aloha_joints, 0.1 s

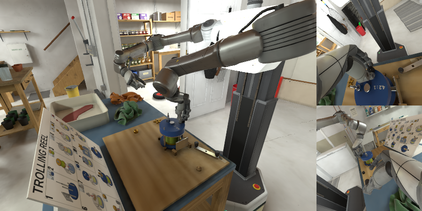R joints 54 66 -61 78 147 -81 -30, 537 -291 212, -71 41 -57, 50 87 0, 21, tips 15 24 122, 17 77 124, 7 47 80, -11 43 71. L joints 81 39 -90 102 123 -66 -89, 490 51 132, 0 1 -100, 90 44 0, 20, tips 15 -32 134, 26 -68 135, 7 -69 136, -11 -44 71. Torso joints 805. Base. Camera 852 559 498, -39 -82 -43, -89 44 -4
[1.408, 0.683, -1.575, 1.772, 2.147, -1.155, -1.558, 0.19, 0.015, -0.032, 0.134, 0.026, -0.068, 0.135, 0.007, -0.069, 0.136, -0.011, -0.044, 0.071, 0.948, 1.149, -1.062, 1.369, 2.570, -1.405, -0.529, 0.21, 0.015, 0.024, 0.122, 0.017, 0.077, 0.124, 0.007, 0.047, 0.080, -0.011, 0.043, 0.071, 0.805, 0.000, 0.000, 0.000]

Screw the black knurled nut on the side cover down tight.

[1.403, 0.687, -1.572, 1.773, 2.148, -1.149, -1.559, 0.05, 0.016, -0.037, 0.133, 0.026, -0.066, 0.135, 0.007, -0.065, 0.134, -0.011, -0.044, 0.070, 0.948, 1.148, -1.062, 1.368, 2.569, -1.406, -0.529, 0.21, 0.016, 0.024, 0.122, 0.017, 0.077, 0.124, 0.007, 0.047, 0.080, -0.011, 0.044, 0.071, 0.805, 0.000, 0.000, 0.000]
